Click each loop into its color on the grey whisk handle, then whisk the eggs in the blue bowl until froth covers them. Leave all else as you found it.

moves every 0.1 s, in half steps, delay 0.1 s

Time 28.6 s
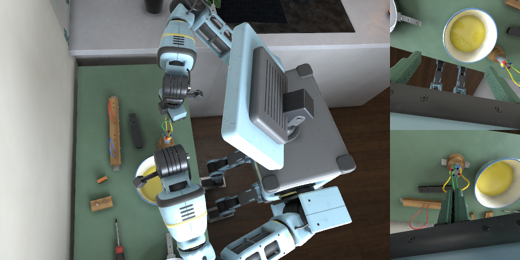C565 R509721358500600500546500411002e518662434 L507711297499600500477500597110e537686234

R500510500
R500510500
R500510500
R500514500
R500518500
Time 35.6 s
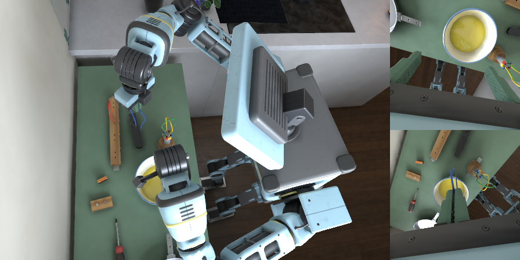C565 R484686350499600500557501582002e514655418 L507711297499600500477500597110e537685234

R589476527502468500500
R582492524502472500500
R565500518500480498500
R543502510500488498500
R519502504
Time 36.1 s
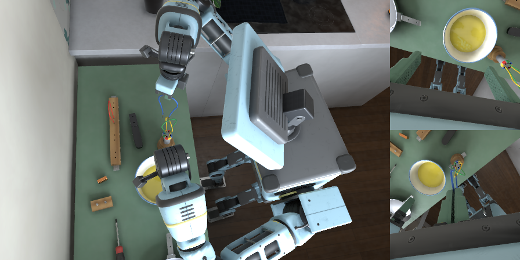C565 R507679357499600500532501595002e519653428 L507711297499600500477500597110e537686234

R504502501
hold
hold
R498516498500498500500e501502504
R497536496e497510507
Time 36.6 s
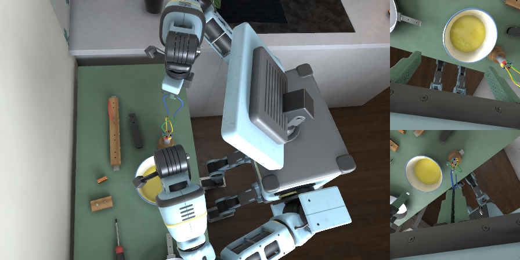C565 R509680357499600500531500595002e519654429 L507711297499600500477500597110e537686234

R498560498500498500500e490524512
R498578500e487534517
R500590500e487538519
R500594500e487540515
R500588500e488538513
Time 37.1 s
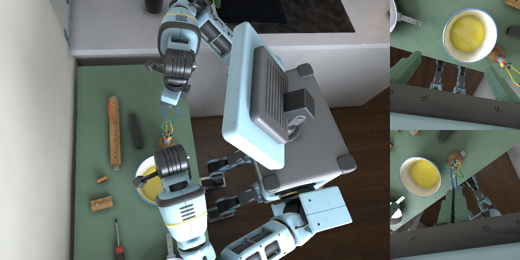C565 R509697357499600500529500596002e517660432 L507711297500600500477500597110e537686234

R502578500e490534510
R502558502e493524507
R500534502
R500516500
hold
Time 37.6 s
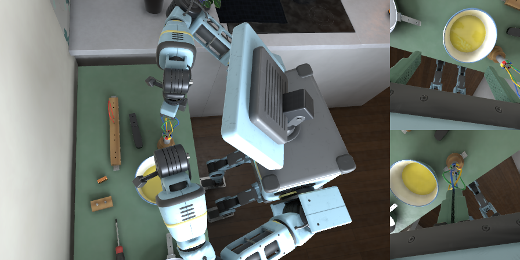C565 R509715357499600500529501596002e515668434 L507711297499600500477500597110e537685234

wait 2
R500500500
R498502500
R498506500
R498508500
R500510500
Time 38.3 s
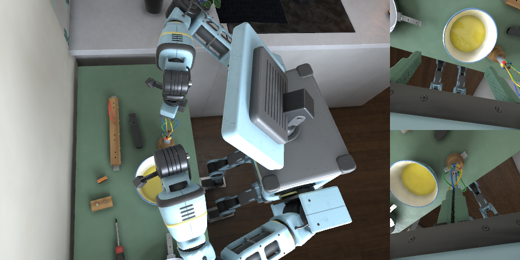C565 R509716357499600500529500596002e515668434 L507711297499600500477500597110e537686234

R500510500
R500510500
R500510500
R500510500
R500510500
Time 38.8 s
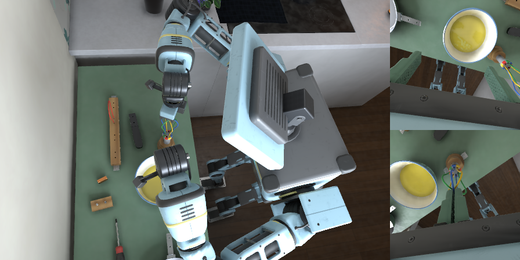C565 R509719357500600500529500596002e514670434 L507711297499600500477500597110e537686234

R500510500
R500510500
R500510500
R500516500
R500520502
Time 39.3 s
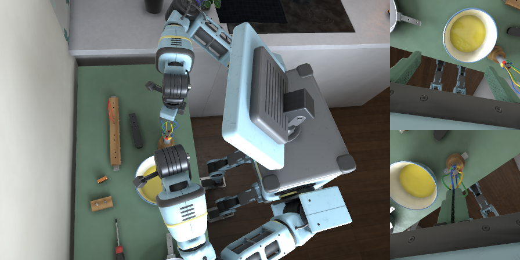C565 R509720357499600500529501596002e514671435 L507711297499600500477500597110e537686234

R498522502
R500524502
R498500500
hold
R500498500
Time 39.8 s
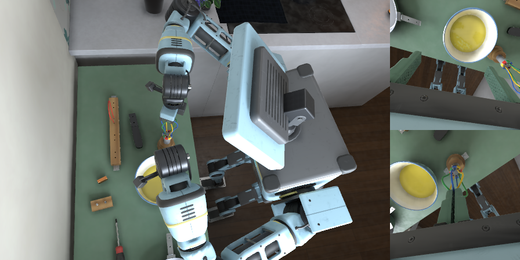C565 R509721357499600500529501596002e514671434 L507711297500600500477500597110e537686234

hold
hold
hold
R500500500500500500527
hold
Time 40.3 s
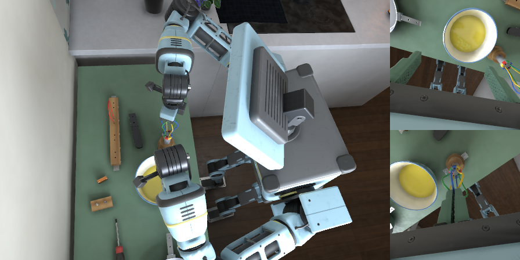C565 R509721357499600500529500596002e514671434 L507711297499600500477500597110e537686234

hold
hold
hold
R498482502
R495460503
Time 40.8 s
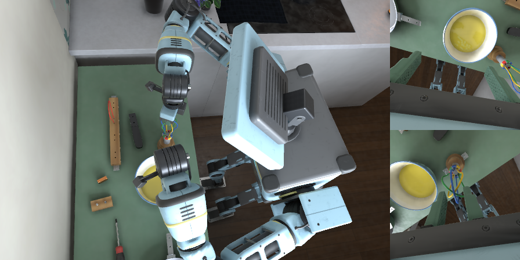C565 R509721357499600500529500596029e514671434 L507711297499600500477500597110e537686234

R474468511500514500500
R447494521500532500500
R425518532500546498500e506512517
R408530541500554500500e506514517
R402534542500556500500
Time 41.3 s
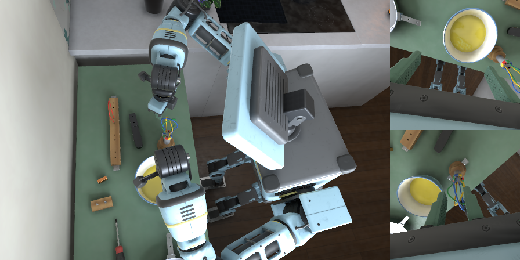C565 R499717361500600500548500588029e515671437 L507711297499600500477500597110e537686234

R402536542500558500500
R402534542500558502500
R402534542500558502500
R402534540500556500500
R404534540500554500500
